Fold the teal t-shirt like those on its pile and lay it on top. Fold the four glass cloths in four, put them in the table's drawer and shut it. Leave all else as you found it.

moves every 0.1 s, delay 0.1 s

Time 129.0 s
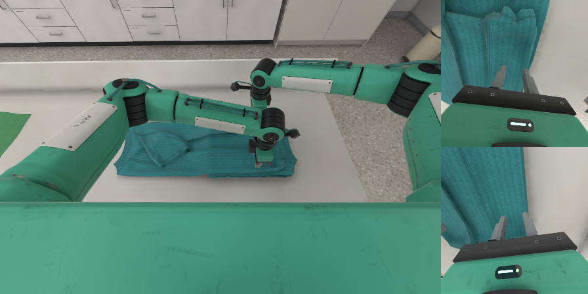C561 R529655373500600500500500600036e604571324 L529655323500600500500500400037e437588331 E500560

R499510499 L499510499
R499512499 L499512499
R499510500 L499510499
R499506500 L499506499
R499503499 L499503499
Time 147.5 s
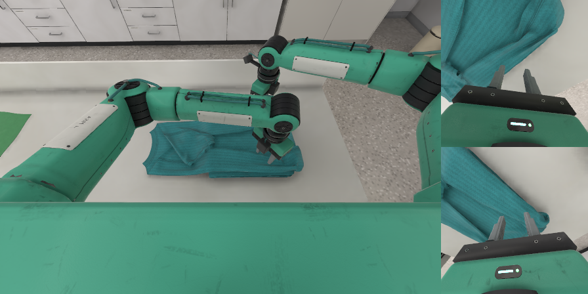C561 R532638375500600500562500578043e608565322 L532638320501600500563499422042e440588330 E500560

hold
L499499499
hold
hold
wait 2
R492500499500504500500 L492501499501496500500
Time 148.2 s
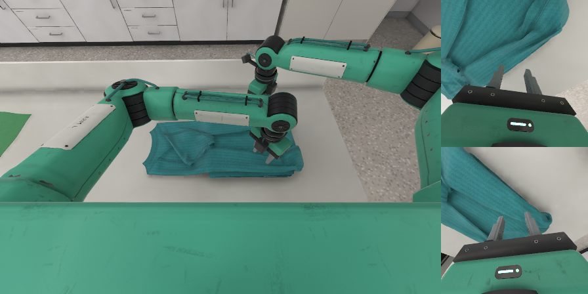C561 R530638375499600500564501577046e607565323 L530638320500600500565500424045e438588331 E500560

R484502498501508500500 L484503500501492500500e484501500
R476504498501512499500 L475504500500489499500e476503499
R472505498500515499500 L470505500500485499500
R470506498500516500500 L468506499500484500500
R470505497500516500500 L469506499500484500500
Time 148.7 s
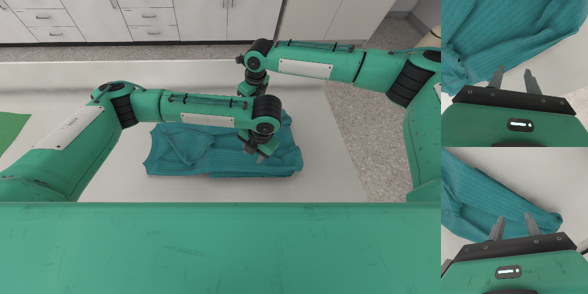C561 R521640375500600500577500564046e599567327 L521640320501600501577500436045e428590330 E500560

R470505497500516500500 L470505499500484500500
R469505498501516500500 L469505499500484500500
R470506498501515500500e473506508 L469506499500484500500
R470505497500515500500e473505507 L469506500500484500500
R470505497500516500500e473506506 L469506500500484501500
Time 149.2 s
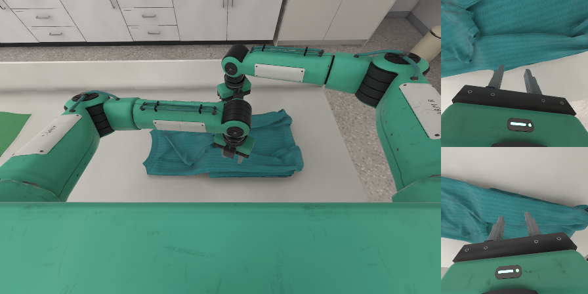C561 R506644374500600500591500541046e586570331 L506644320501600501592500460045e411595326 E500560

R470506497501516500500e472508505 L470506499500484501500
R471505498501516500500e472508504 L470505499500485500500
R472505498500515501500e473507503 L471505500500485500500
R478504497500512501500 L477505500500488500500
R485502498501508500500 L485503499500492500500
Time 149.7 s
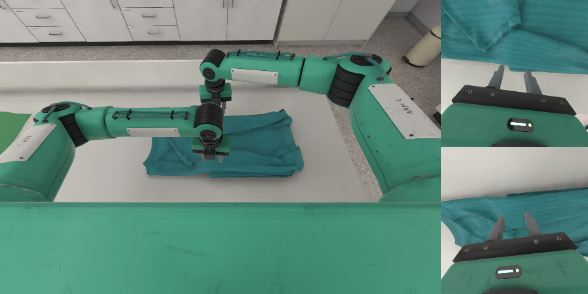C561 R488648373500600500600500508046e572574334 L487648321500600501600500493045e395597319 E500560

R494500499501504500500 L493501499500496500500
R499500499
hold
hold
hold
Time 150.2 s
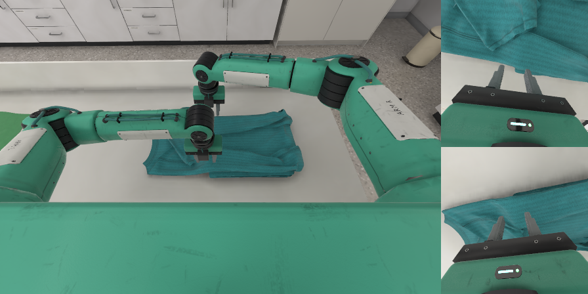C561 R484649373500600500600500500046e568575334 L483649321501600501600499500045e390598316 E500560

hold
R501498499
L501499499
hold
R501499499
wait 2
B500503500
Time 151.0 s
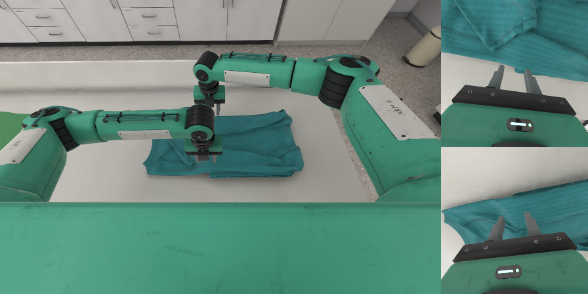C561 R484648373500600501600500500046e568575334 L483649321501600501600499500045e390598316 E500560

B500513500
B500526500
B501539500
B501549501
B501556501
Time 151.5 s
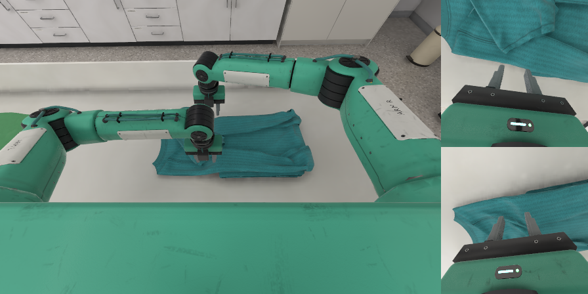C561 R484648373500600501600500501046e570575334 L482649321500600501600500500045e392598316 E500560

B501559500
B501559500
B500555500
B500549500
B500540501
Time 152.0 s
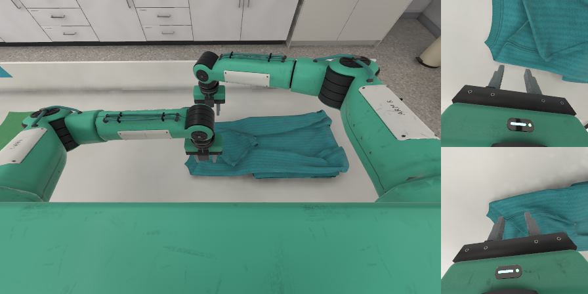C561 R485649373500600500600500500046e572575334 L484649321501600501600499500045e394598316 E500560

B501528501
B501514500
hold
hold
hold
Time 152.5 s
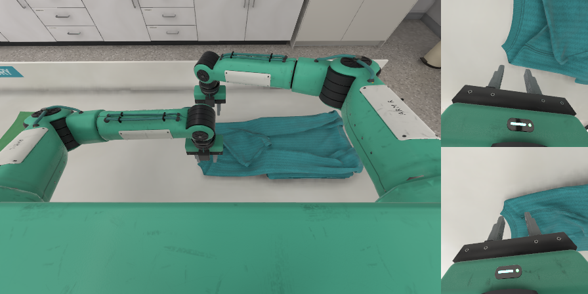C561 R485649373500600500600500500046e570575334 L484649321501600501600499500045e392598316 E500560

hold
hold
hold
hold
R501500499 L501500499
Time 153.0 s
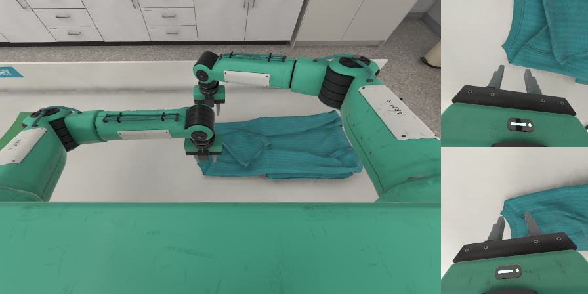C561 R485649373500600500600500501046e569575334 L483649321501600501600499500045e391598316 E500560

R501505498 L501505498
R500511497 L500512498
R500518497 L500518497
R501522497 L500521496500500501500
R501518498 L500518497
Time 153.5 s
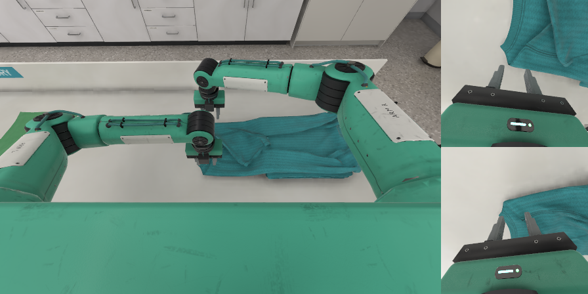C561 R484655372500600500600500501046e568578334 L483655320500600500600500500045e390600315 E500560

R501512498 L501512498
R501506498 L500506498
hold
hold
hold
R502503499 L503503500
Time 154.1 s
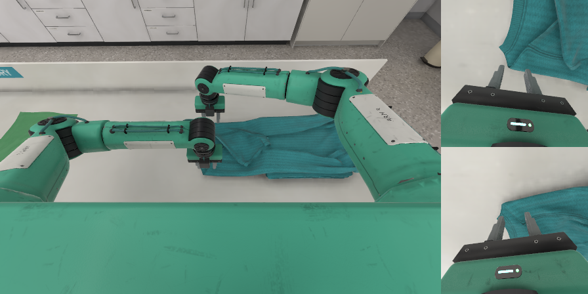C561 R484660372500600501600500501046e567581333 L483660320500600500600500500045e391603313 E500560

R503507499 L505507500
R505512500499501500500 L508511500
R506515500 L509514500499500500500
R505516499e498507498 L509515500
R505515500e499505498 L508514500
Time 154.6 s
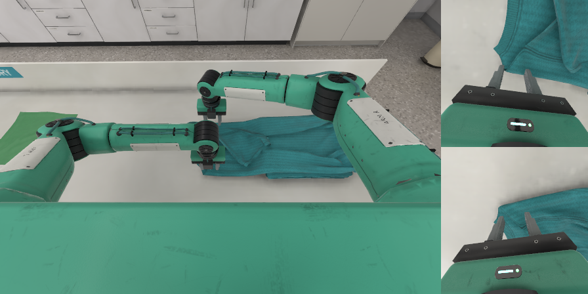C561 R486665372500600499600500500046e567584332 L486665320500600500600500500045e394606313 E500560

R504511500 L507511500
R504508499 L505508500
L503503499
R501500499
hold
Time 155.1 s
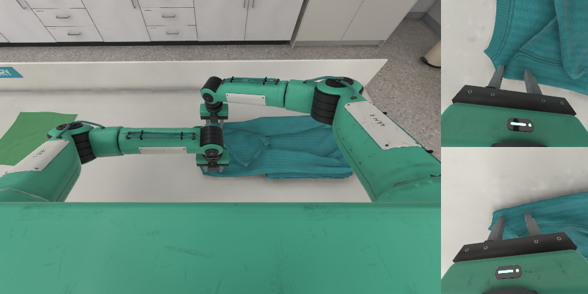C561 R488671372500600499600500500046e567587331 L489670321500600499600500500045e397608313 E500560

hold
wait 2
R500500499 L500501499
R500501499 L500502499
R500502499 L500502499
R501502499 L500502499
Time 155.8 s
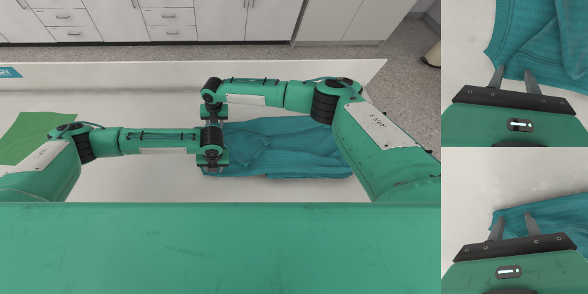C561 R488672372500600500600500500046e567587331 L489671321500600499600500500045e397609313 E500560

R501502499 L500502499
R500502499 L501502499
L500502499
hold
R501502499 L500502500
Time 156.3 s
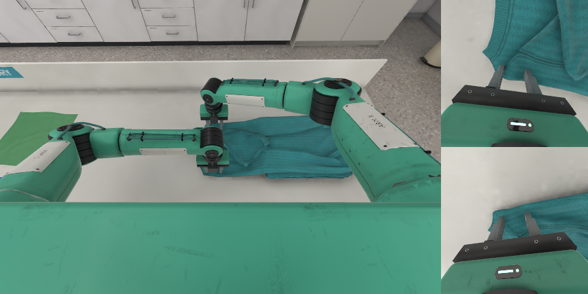C560 R488672372500600500600500500046e567587331 L489672321500600499600500500045e397609313 E500560

hold
L500501499500499500500
hold
hold
R500502499500500501496 L500502500500500500496
hold
